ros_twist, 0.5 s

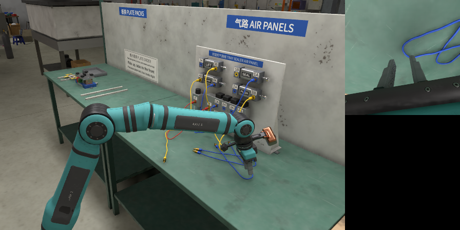R 900 -69 909, 26 -4 -97, 14 99 0, 31. Base. Camera 318 -902 1597, 25 88 -41, 96 -28 0

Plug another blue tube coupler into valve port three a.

twist: {linear: {x: 0.009, y: 0.004, z: -0.040}, angular: {x: 0.02, y: 0.11, z: 0.00}}
gripper: {position: 0.028}
cmd_vel: {linear: {x: 0.000, y: 0.000}, angular: {z: 0.000}}
